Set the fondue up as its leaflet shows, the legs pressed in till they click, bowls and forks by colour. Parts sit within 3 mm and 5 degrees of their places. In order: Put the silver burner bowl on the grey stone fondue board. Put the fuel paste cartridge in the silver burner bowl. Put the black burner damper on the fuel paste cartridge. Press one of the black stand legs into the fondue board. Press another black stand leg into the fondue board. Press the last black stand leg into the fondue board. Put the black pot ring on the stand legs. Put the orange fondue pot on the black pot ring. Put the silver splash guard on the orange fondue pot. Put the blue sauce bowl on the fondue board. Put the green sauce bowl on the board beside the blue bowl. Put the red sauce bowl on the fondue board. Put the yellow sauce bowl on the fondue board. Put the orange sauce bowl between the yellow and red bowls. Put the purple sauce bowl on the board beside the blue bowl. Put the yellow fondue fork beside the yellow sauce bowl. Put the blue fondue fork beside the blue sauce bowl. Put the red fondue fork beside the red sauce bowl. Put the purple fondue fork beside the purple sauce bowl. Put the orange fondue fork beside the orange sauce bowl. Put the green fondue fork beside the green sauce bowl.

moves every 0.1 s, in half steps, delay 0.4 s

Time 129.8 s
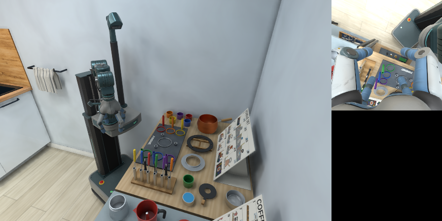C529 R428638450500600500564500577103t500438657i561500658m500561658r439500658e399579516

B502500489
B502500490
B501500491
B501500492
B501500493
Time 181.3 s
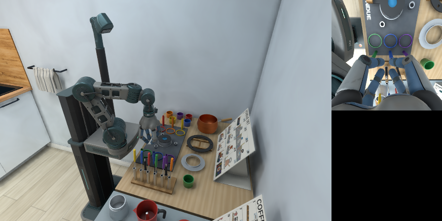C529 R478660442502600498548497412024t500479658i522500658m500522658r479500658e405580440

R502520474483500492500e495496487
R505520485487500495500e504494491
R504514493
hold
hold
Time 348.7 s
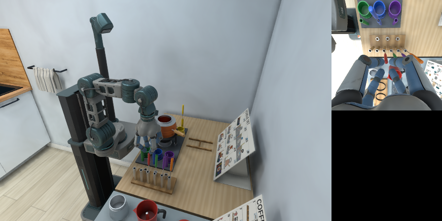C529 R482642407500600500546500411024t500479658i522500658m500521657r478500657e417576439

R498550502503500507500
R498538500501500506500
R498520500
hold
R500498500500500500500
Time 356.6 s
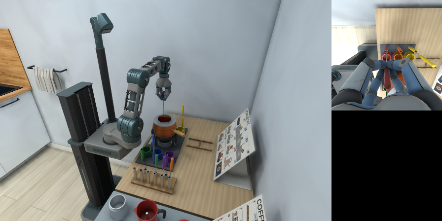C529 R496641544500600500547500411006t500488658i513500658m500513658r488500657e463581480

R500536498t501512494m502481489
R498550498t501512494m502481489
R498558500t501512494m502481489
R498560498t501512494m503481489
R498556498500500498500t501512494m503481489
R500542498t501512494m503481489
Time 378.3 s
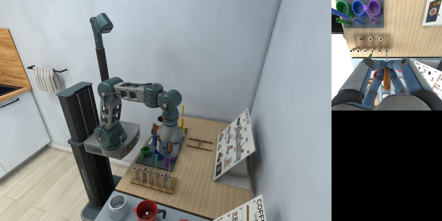C529 R506637400500600500546500411006t500488657i513500657m500513657r487500657e441578433

R506448520
R506444528
R512450541
R517462555
R517474565
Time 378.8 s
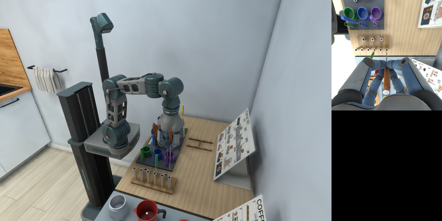C529 R506625402500600500546500411006t500488657i513500657m500513657r487500657e446577438

R518482578
R521486591
R523488601
R520490605
R518492606
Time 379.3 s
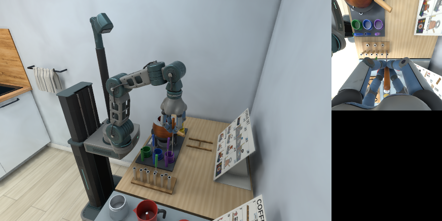C529 R510616417500600500546500411006t500488657i513500657m500513657r487500657e448576443

R516492608
R514492607
R510494606
R507496608e514500521
R505496608
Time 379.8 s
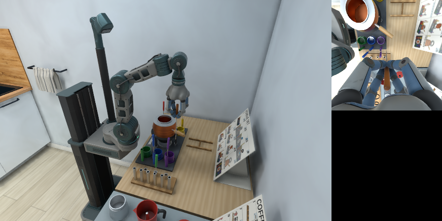C529 R516613446500600499546500411006t500488657i513500657m500513657r487500657e449576452

R503496607
R501498609
R497498610
R493500607
R491500607
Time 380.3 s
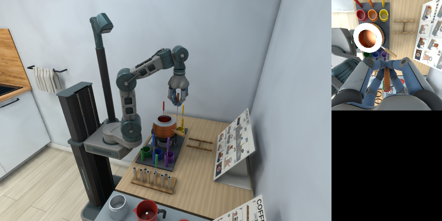C529 R517612475500600500546500411006t500488657i513500657m500513657r487500657e453576460

R489502608
R485504605
R485506597
R487510587
R489522579t500511494
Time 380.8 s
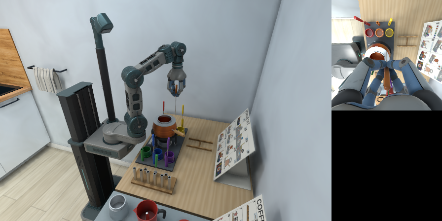C529 R516612504500600500546500411006t500488657i513500657m500513657r487500657e459576471

R491536572
R495550560
R500562547
R505572536
R505572524500500498500e510502500
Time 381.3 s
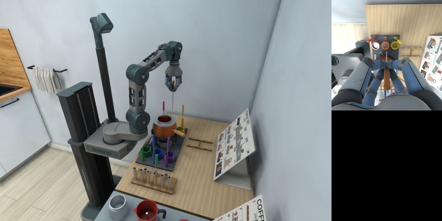C529 R512617528500600500546500411006t500488657i513500657m500513657r487500657e463576481

R505562513
R503542503
R502518502
hold
hold
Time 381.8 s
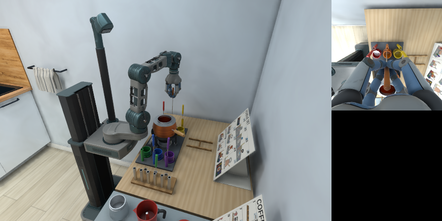C529 R513635537500600499546500411006t500488657i513500657m500513657r487500657e465576484

hold
hold
R500502498
R502504500
R504506501
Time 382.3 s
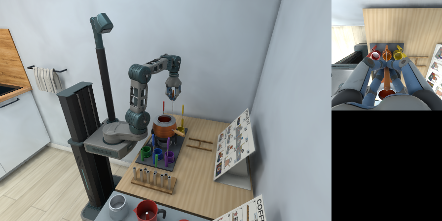C529 R513637537500600500546500411006t500488657i513500657m500513657r487500657e465576483

R504508501
R500508500
R500508500
R500508500
R500510500
R500508500t500510495i482501489
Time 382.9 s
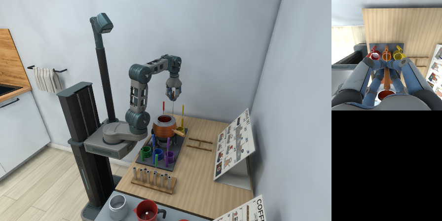C529 R514639537500600500546500411006t500488657i513500657m500513657r487500657e466576484

hold
hold
hold
R498518500
R498538500
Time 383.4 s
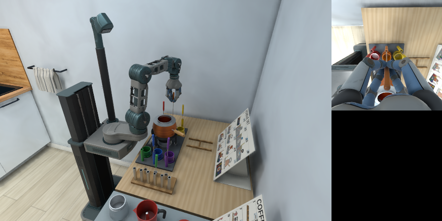C529 R514641538500600500546500411006t500487657i512500657m500513657r487500657e466576484

R500552498
R500558498
R500560498
R498554500
R498542500
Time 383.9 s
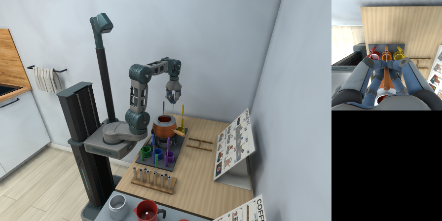C529 R514647538500600500546500411006t500487657i512500657m500513657r487500657e466577484

R500530500
R500516498
hold
hold
hold
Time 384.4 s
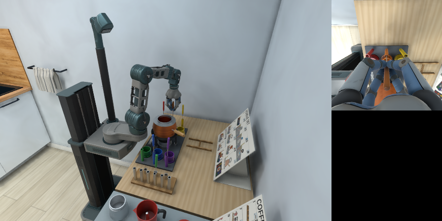C529 R514661538500600500546500411006t500487657i512500657m500513657r487500657e468577485

Rt500508496i486501492m500486492r513501493
Rt500503499i495500498m500495498r504500498
Rt500499500i501500500m500501500r499500500
Rt500497500i503500500m500503500r497500500
Rt500495500i505500500m500505500r495500500
Rt500492500i508500500m500508500r492500500
Rt500494500i506500500m500506500r494500500
hold
